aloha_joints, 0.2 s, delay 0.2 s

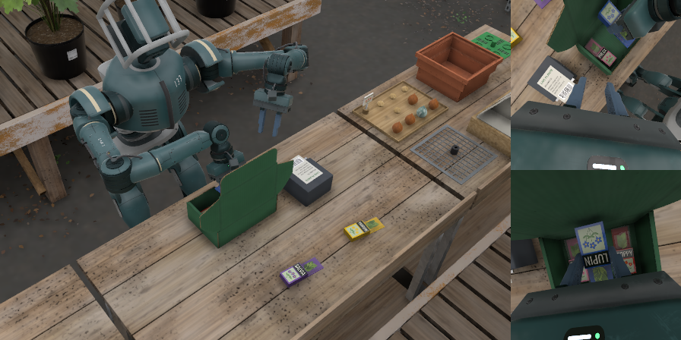R joints 97 16 -88 101 -107 90 85, 480 4 116, 41 1 -91, 0 -100 -1, 45. L joints 93 56 -61 113 -76 94 -2, 423 183 231, 22 -35 -91, -89 -46 -3, 36. Torso joints 339. Base. Camera 1363 -711 1382, -52 47 -72, 65 76 2
[1.628, 0.984, -1.064, 1.980, -1.321, 1.636, -0.032, 0.33, 1.688, 0.278, -1.537, 1.762, -1.864, 1.570, 1.479, 0.41, 0.339, 0.000, 0.000, 0.000]

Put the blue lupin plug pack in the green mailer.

[1.628, 0.984, -1.064, 1.980, -1.321, 1.636, -0.032, 0.33, 1.580, 0.277, -1.623, 1.759, -1.989, 1.482, 1.511, 0.39, 0.340, 0.000, 0.000, 0.000]
